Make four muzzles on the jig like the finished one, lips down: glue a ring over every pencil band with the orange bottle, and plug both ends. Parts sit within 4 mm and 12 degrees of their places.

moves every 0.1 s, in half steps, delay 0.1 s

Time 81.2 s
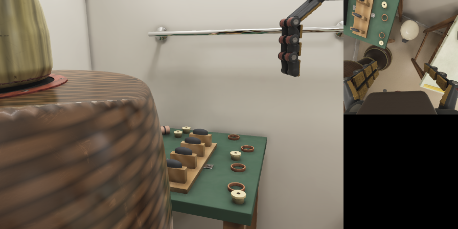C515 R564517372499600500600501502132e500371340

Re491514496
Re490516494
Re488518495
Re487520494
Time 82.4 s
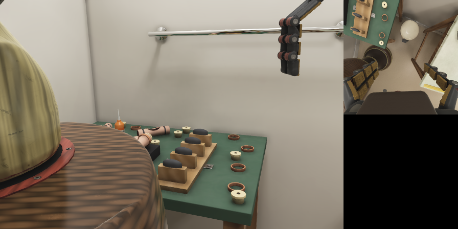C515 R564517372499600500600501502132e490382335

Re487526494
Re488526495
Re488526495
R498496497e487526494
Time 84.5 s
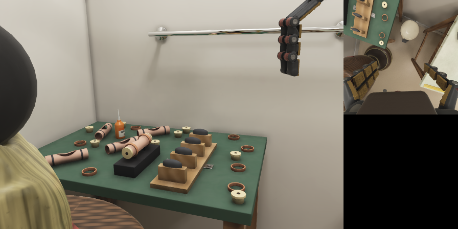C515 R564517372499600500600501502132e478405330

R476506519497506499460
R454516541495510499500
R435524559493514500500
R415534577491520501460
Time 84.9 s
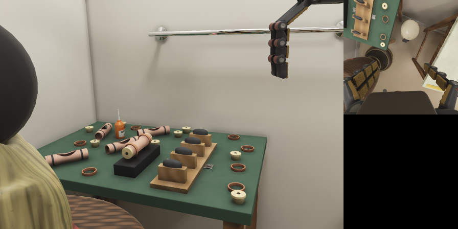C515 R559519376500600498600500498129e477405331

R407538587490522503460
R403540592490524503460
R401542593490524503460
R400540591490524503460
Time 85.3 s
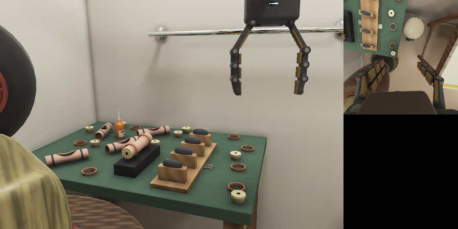C515 R541527393498599490598500483097e475406339

R400540591490522506460
R403540592491522505468
R403540592492524507500
R404540593492524507500
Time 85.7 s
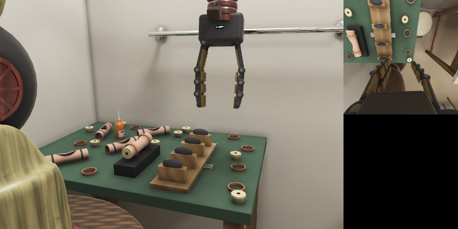C515 R521536412495598482594499467060e475411352

R404540593491524508500
R403542592491524508500
R403540592492524507500
R403540592493524509500
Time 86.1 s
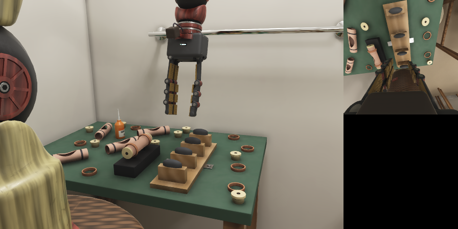C515 R502544431488596476587499451046e475418369

R403540592493524509500
R403540592494524510500
R405540591494524510500
R412542587494524510500
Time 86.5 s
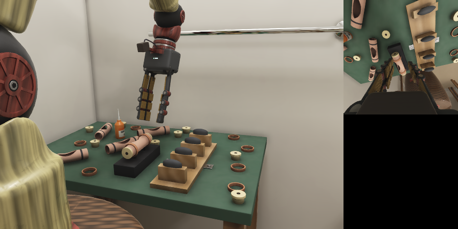C515 R485552448480594472580499439046e472429386

R418544578495522507500
R436544561497518506500
R457538541500512507500
R480528521
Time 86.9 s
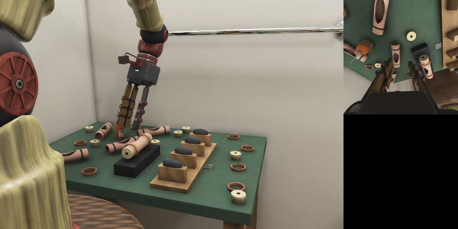C515 R467561465472591471569499428046e468442400

R493518509
hold
R501500497
hold
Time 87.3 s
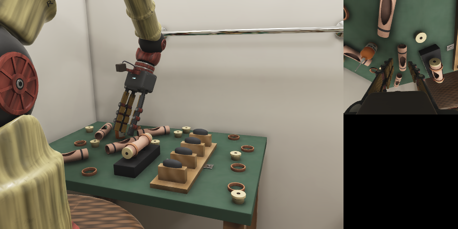C515 R463568469468591472567500425046e468446403

hold
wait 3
R501494497
hold
hold
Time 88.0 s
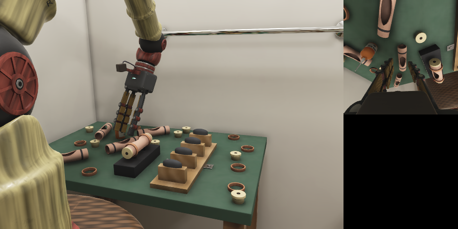C515 R463567469468591472567501425046e468445402

hold
R503500494499500498500
R506504490
R506512490
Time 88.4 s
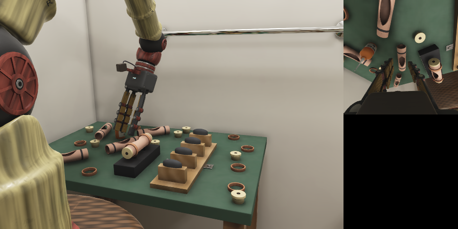C515 R463567469468591472567500425046e468445402

R503520494
R501528497
R499528498
R499522498
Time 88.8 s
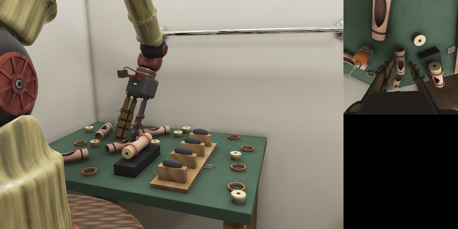C515 R464573468469591472567500425046e469447403

R501514497500500500475
R501506497
hold
hold
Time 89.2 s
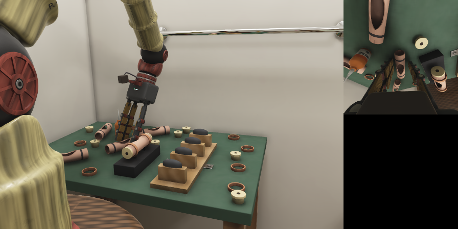C515 R464576468469591472567500425046e469450405

R499496498
hold
hold
hold
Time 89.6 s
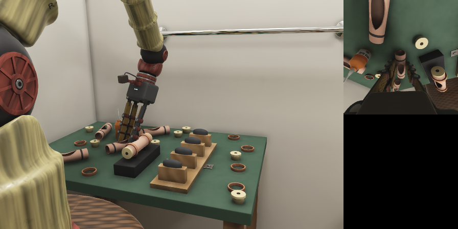C515 R464576468469591472567500425029e469450405

hold
R499498498500500500490
hold
hold
hold
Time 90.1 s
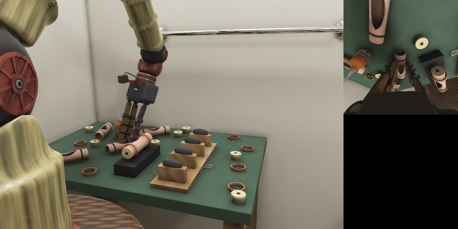C515 R464576468469591471567500425029e469450405

hold
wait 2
R501496497
R501490497
R499480498502502496500
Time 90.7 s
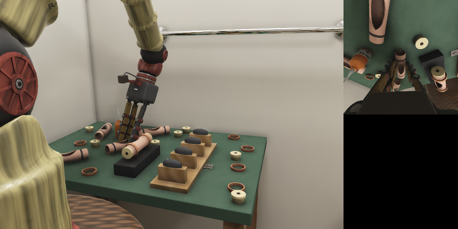C515 R464576468469591471567500425028e469450405

R499468498510504489500
R498458497518508480500
R498454497530512464500
R498458497536518451500
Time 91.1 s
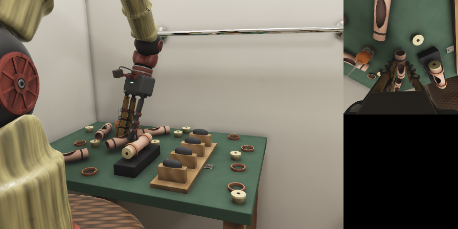C515 R464570468477595481563500423028e466442400

R496464498539518445500
R495470499537518444500
R496476500534518443500
R498482504532518444500
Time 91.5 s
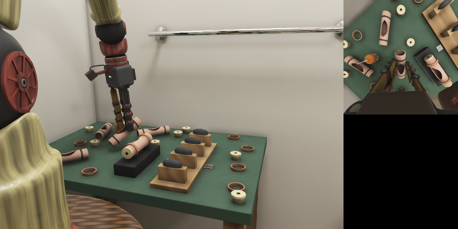C515 R464564467509599505554499416028e454427384

R500484507532518444500
R501486509531520438500
R503486510531520433500
R504488511530520429500
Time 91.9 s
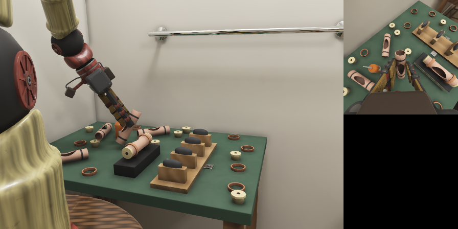C515 R464561468548585521542499409028e441428380

R504492511526518434500
R503500510521516446500
R503506505514510461500
R505510501507506477500
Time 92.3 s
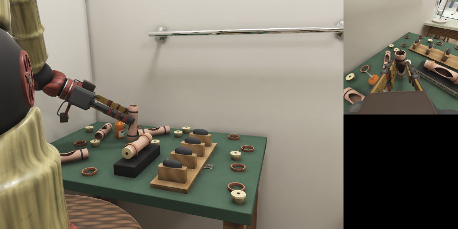C515 R464561471584549525529500404028e428443389

R503508498
R503504498
hold
hold
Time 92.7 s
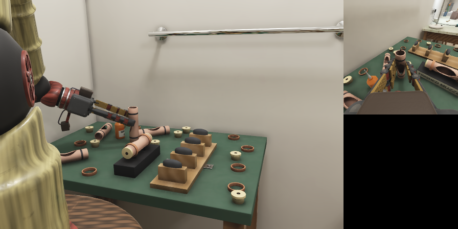C515 R464562471587543525527500404028e425450393

hold
hold
hold
R503496498502500499500
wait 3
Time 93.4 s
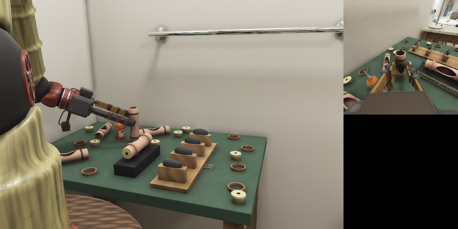C515 R464562471587542525527501404028e425450393

R501504497
R501510497
R501512497
R501508497500500500515
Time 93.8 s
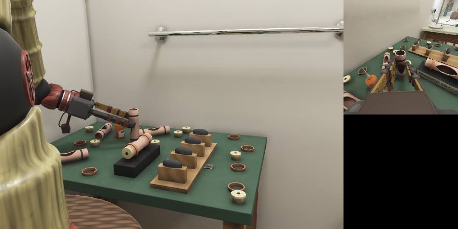C515 R464564471587542525527500404028e424451393

R501504497
hold
hold
hold
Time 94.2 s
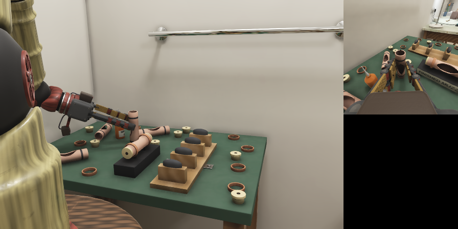C515 R464566471587542525527500404030e424452394

hold
hold
hold
hold
R503496498498500508500
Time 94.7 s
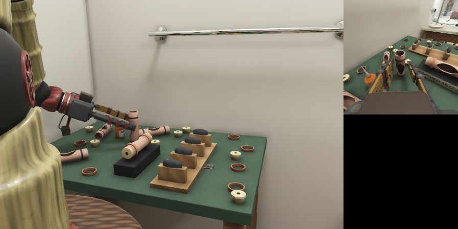C515 R464566471587542525527500404044e424452394

R504496500496500516500
R510494501491500533500
R513496499486500548500
R514492501483502561500
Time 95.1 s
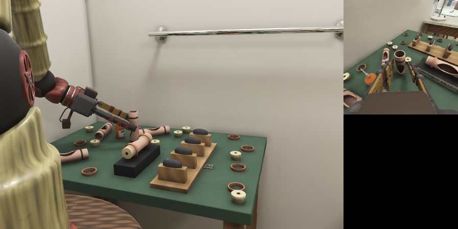C515 R465566471580556522527500404043e428447392

R514494501479502570500
R514496504481502574500
R515500503481502574500
R515500503481502574500
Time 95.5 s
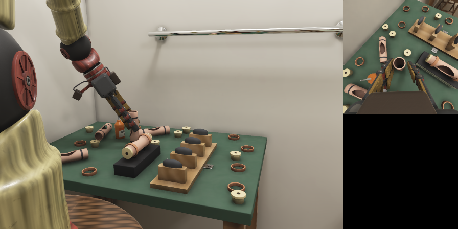C515 R468565472544589511526499403043e442434387

R513502502481502574500
R510504501482502576500
R507506500482502576500
R506506499481500578500
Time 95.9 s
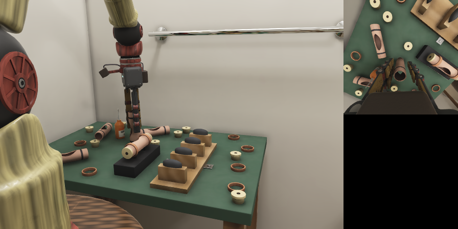C515 R470566472495600498525499403043e459433390

R503508498481500578500
R501508497482502573500
R498506497485502565500
R497502495489500548500
